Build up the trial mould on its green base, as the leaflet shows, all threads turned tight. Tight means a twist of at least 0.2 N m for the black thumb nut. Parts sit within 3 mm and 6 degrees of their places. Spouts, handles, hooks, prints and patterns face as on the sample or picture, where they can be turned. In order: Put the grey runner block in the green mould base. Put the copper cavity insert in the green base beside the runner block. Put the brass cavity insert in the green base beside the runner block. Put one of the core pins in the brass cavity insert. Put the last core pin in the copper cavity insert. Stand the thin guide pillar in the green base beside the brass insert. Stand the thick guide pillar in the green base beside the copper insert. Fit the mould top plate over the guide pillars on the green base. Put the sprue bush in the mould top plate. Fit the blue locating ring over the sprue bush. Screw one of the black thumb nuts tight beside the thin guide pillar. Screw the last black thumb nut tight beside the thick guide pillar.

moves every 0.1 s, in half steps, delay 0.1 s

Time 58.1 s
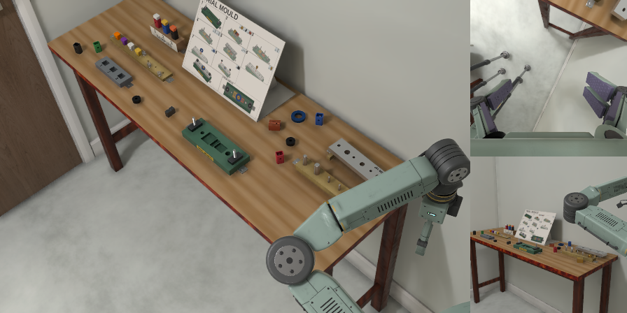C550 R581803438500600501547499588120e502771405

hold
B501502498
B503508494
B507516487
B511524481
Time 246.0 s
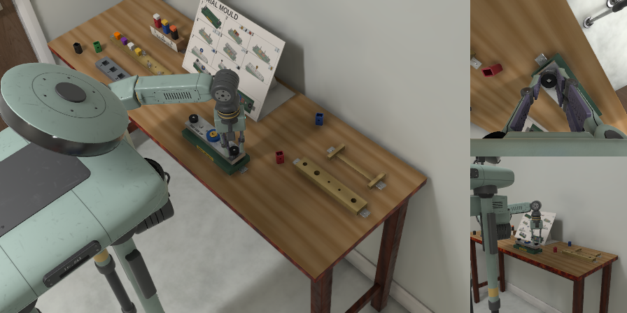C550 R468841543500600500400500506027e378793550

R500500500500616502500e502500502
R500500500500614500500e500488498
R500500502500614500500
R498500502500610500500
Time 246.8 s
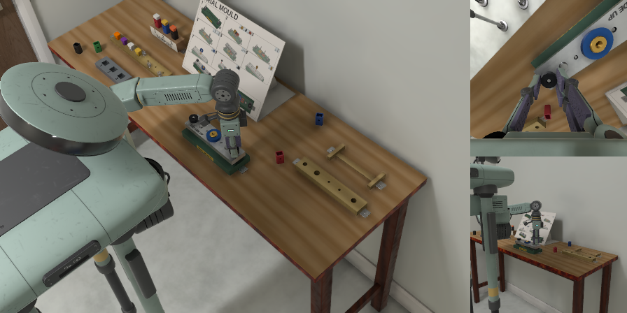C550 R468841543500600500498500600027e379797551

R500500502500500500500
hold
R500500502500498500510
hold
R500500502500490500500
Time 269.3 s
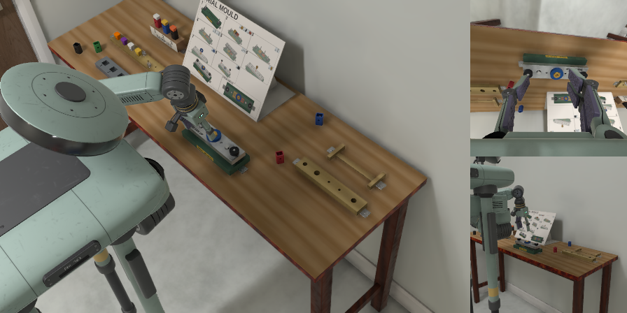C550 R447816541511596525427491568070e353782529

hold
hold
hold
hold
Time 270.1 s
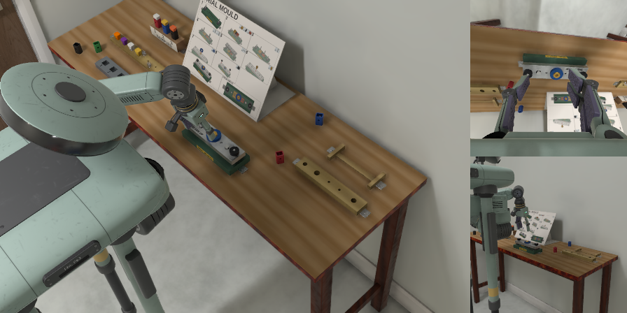C550 R447817541511596525427491567070e353782529

done
